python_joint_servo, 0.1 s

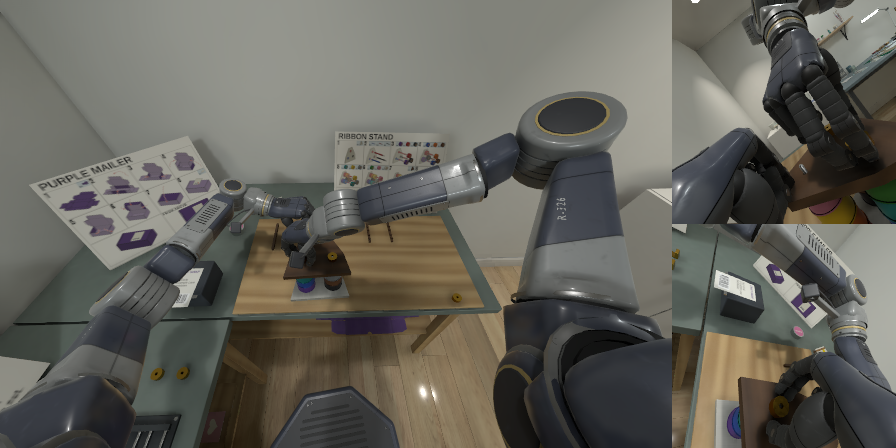R joints 22 108 -111 105 74 -36 47, 445 26 164, 0 -1 -100, 66 75 -1, 31, tips 15 23 124, 24 70 125, 6 69 126, -10 41 64, -22 40 58. L joints 17 64 -64 42 127 -85 -92, 538 -14 156, -16 -56 -81, 21 78 -59, 0, tips 21 -44 80, 17 -48 125, 6 -44 75, -10 -40 66, -23 -38 59. Torso joints 581. Base. Camera 110 -12 642, 67 -10 -73, -15 -99 0
right.servo_j([0.392, 1.885, -1.944, 1.836, 1.287, -0.628, 0.827])
right.gripper.move(0.031)
right.move_thumb(0.015, 0.023, 0.124)
right.move_index(0.024, 0.070, 0.125)
right.move_middle(0.006, 0.069, 0.126)
right.move_ring(-0.010, 0.041, 0.064)
right.move_little(-0.022, 0.040, 0.058)
left.servo_j([0.293, 1.123, -1.111, 0.726, 2.217, -1.477, -1.600])
left.gripper.move(0.000)
left.move_thumb(0.021, -0.044, 0.080)
left.move_index(0.017, -0.048, 0.125)
left.move_middle(0.006, -0.044, 0.075)
left.move_ring(-0.010, -0.040, 0.066)
left.move_little(-0.023, -0.038, 0.059)
torso.move(0.581)
base.move(0.000, 0.000, 0.000)

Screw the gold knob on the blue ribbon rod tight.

right.servo_j([0.442, 1.833, -1.912, 1.764, 1.591, -0.562, 0.281])
right.move_thumb(0.015, 0.024, 0.124)
right.move_index(0.024, 0.069, 0.126)
right.move_middle(0.006, 0.070, 0.126)
right.move_ring(-0.010, 0.040, 0.065)
left.servo_j([0.283, 1.116, -1.119, 0.709, 2.203, -1.471, -1.614])
left.move_index(0.019, -0.037, 0.120)
left.move_ring(-0.010, -0.041, 0.066)
